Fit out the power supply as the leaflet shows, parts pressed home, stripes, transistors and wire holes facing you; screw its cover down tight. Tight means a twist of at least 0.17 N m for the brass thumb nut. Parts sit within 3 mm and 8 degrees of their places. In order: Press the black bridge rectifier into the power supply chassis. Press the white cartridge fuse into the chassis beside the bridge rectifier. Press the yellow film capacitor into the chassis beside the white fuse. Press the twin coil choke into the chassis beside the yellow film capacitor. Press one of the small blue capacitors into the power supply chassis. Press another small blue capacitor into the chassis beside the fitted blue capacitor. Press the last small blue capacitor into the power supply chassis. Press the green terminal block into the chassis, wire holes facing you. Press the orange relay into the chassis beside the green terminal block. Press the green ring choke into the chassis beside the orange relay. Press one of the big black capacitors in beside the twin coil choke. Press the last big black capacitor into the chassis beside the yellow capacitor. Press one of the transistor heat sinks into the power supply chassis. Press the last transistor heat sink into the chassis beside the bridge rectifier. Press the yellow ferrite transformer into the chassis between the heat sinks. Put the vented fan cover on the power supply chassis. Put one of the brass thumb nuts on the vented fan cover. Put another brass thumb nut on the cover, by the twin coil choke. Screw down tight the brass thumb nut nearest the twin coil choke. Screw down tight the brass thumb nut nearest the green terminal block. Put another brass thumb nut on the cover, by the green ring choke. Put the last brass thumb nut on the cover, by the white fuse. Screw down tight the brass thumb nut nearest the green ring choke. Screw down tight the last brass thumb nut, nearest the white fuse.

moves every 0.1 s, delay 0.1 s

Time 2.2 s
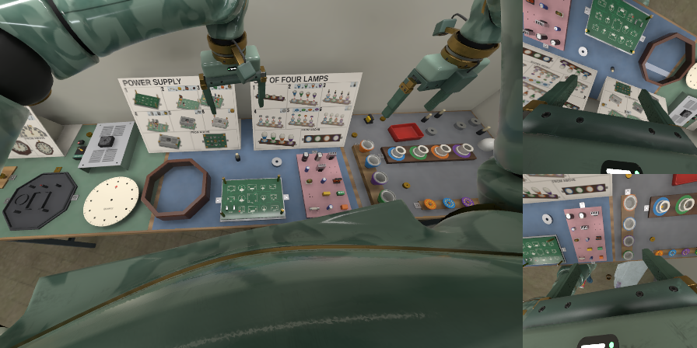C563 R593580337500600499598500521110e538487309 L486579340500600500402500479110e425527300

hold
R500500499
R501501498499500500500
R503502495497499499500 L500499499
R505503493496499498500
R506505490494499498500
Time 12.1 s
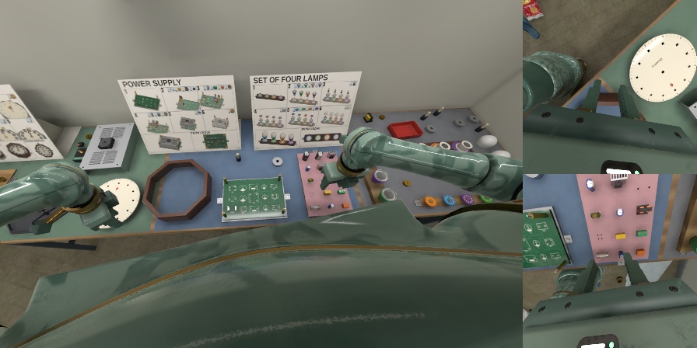C563 R558634308500600500598500520049e624567279 L391633280486598489437500578032e366549228

B504535473
B505541469
B506547465
B507550463
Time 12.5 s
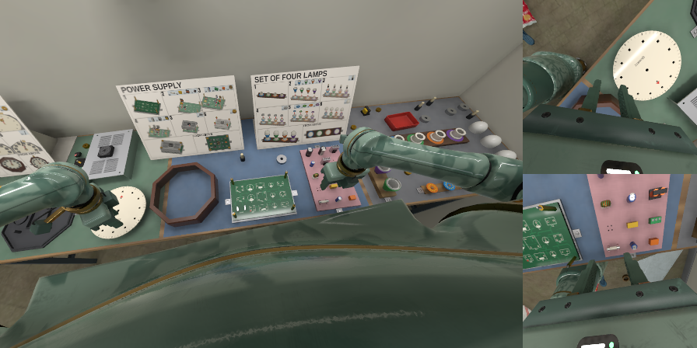C563 R559634308500600500598500520049e625567280 L391633280486598489437500578032e367549228

B507555459
B508557457
B508559456
B508560455
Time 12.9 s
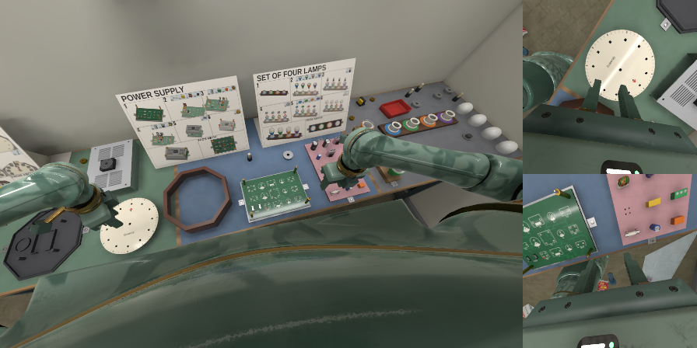C563 R559634308500600500598500520049e626567281 L391633280486598489437500578032e368549228

B508559456
B508558456
B507554459
B507552461
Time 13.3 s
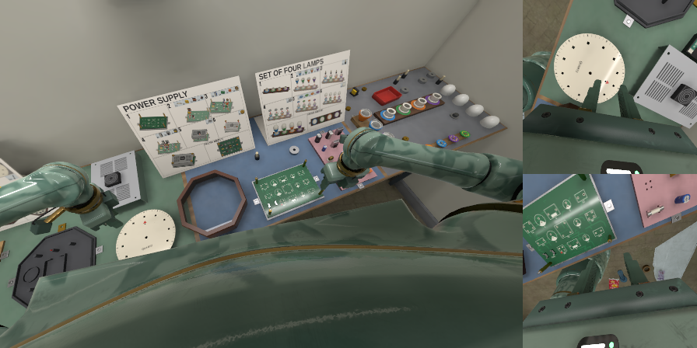C563 R559633308500600500598500520049e626567281 L391633280486598489437500578032e368549228

B506547465
B505543468
B505536473
B504530478
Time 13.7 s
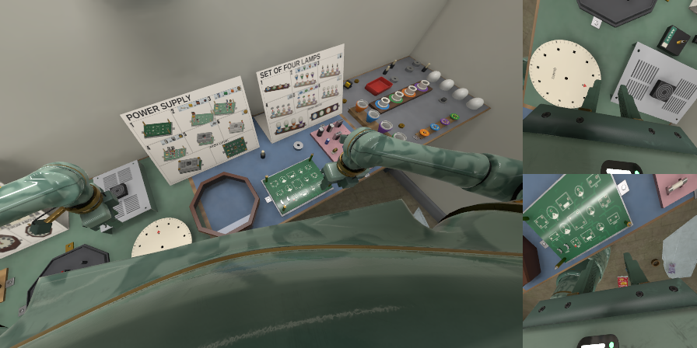C563 R559633308500600500598500520049e625567280 L391633280486598489437500578032e368549228

B503523483
B501515489
B501508494
hold
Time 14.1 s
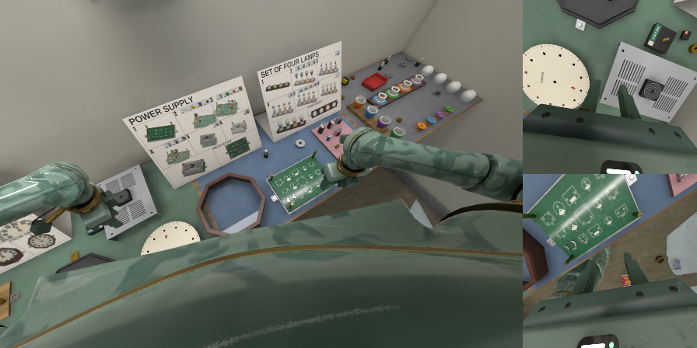C563 R559633308500600500598500520049e624567279 L391633280486598489437500578032e366549229

hold
hold
hold
hold
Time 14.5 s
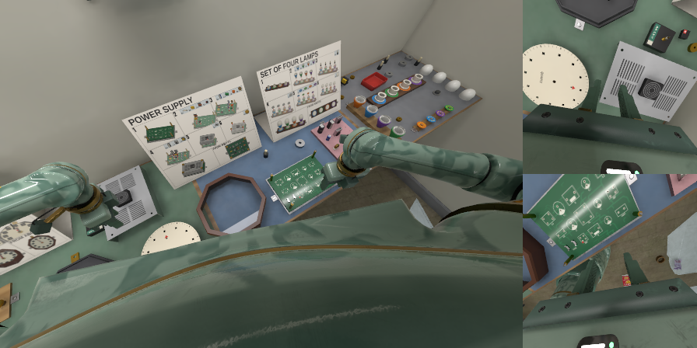C563 R559634308500600500598500520049e623567278 L391633280486598489437500578032e365549229

R500503500e501500503 L500503500e500506499
R500511500e501504506 L500511500e501516497
R500518500e502509508 L500518499e501525497
R500519500e502512508 L500519500e500526497
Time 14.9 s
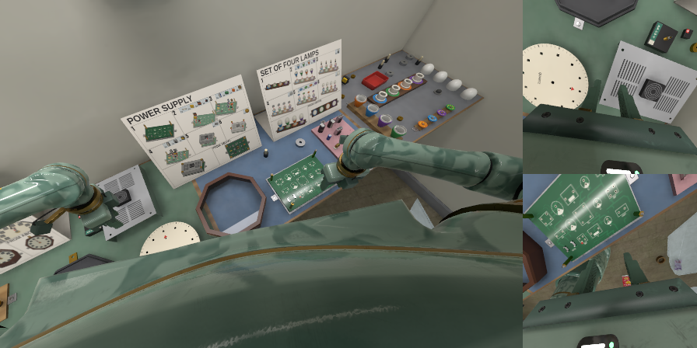C563 R559634308500600500598500520049e624565279 L391634280486598489437500578032e365549228

R500514500e502509506 L500514500e500521497
Re501503504 Le501513497
hold
hold
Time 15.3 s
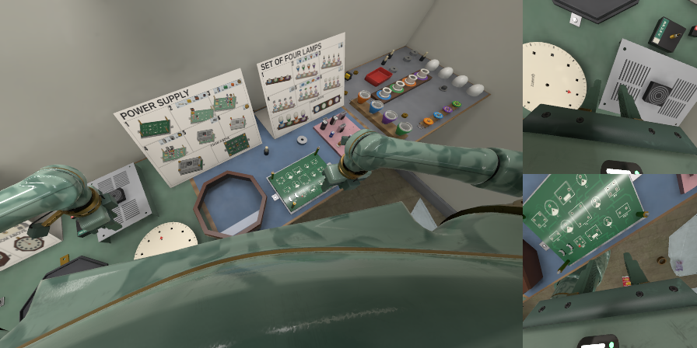C563 R559633306500600500598500520049e625563280 L391633278486598489437500578032e366552225

L500501500
hold
L499500500
L491500501
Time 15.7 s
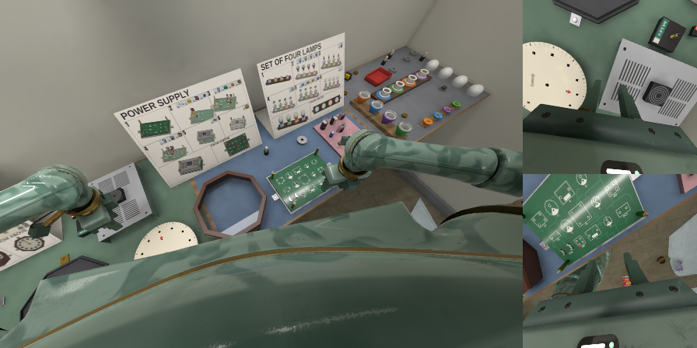C563 R559633306500600500598500520049e625563280 L391633278486598489437500578032e366552225

L480501504
L464503507
L452504509
L443504510
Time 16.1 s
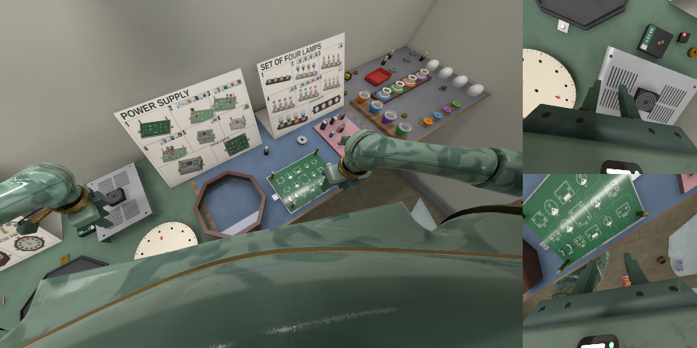C563 R559633306500600500598500520049e625563280 L380634280486598489437500577032e365551224

L439503511
L439504511
L439504512
L439505512501501500500
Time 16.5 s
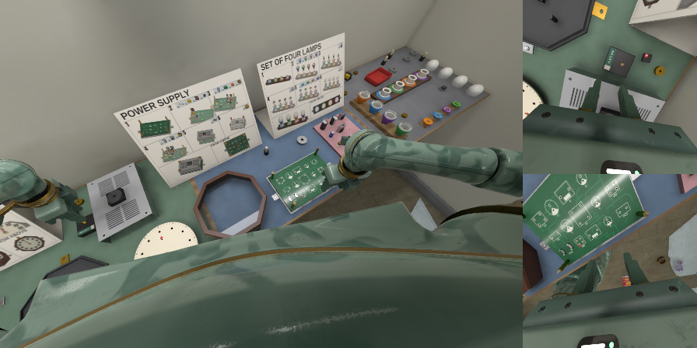C563 R559633306500600500598500520049e625563280 L356636285487598488437501577032e365551225

L443507511
L457518508
L475528505
L489528502
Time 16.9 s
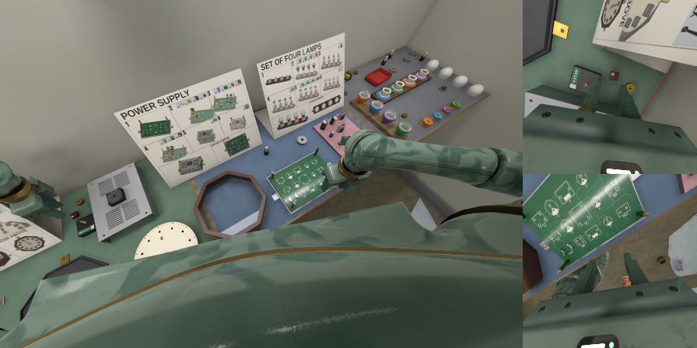C563 R559633306500600500598500520049e625563280 L335642289488599489437501578032e368557233

L497521501
L500511500
L501504500500500501500
hold
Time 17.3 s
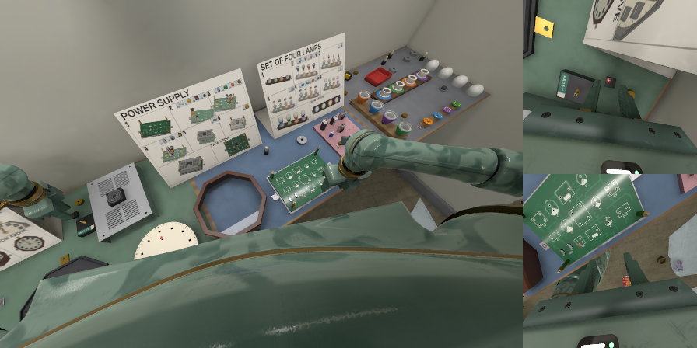C563 R559633306500600500598500520049e625563280 L334649289487599489437500578032e371563238

hold
L499506500500498500500
L498513500500497500500
L499515501
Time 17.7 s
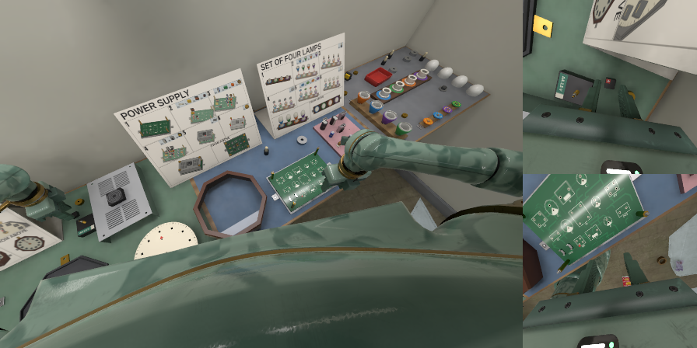C563 R559633306500600500598500520049e625563280 L333651289487598489436500577032e371563238

L500513500500499500500
L501508500
hold
L500500500
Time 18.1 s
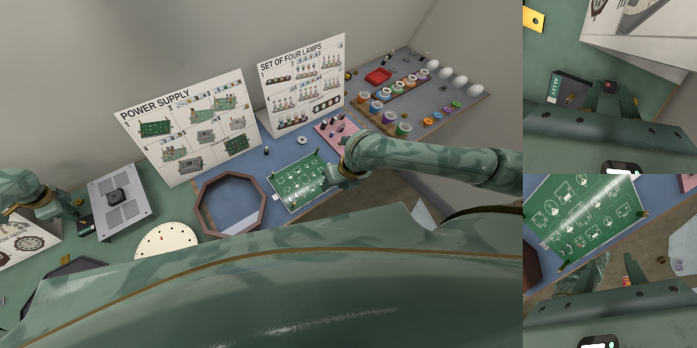C563 R559633306500600500598500520049e625563280 L333656289487599488435501576032e374567241

L500499500500500501477
hold
hold
hold
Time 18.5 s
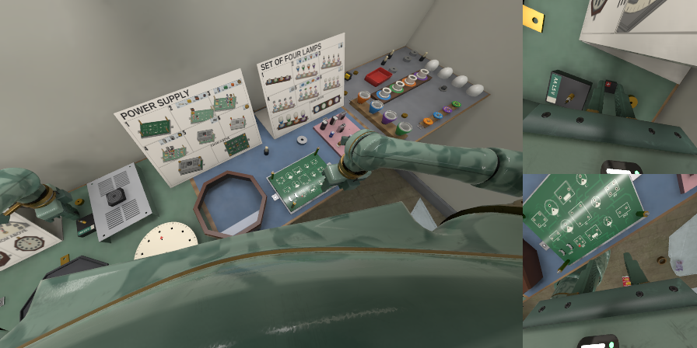C563 R559633306500600500598500520049e625563280 L333656289486598488435500576019e374567241

hold
hold
R500495501 L500488500
R500490503500499500500 L500474500
L500456499
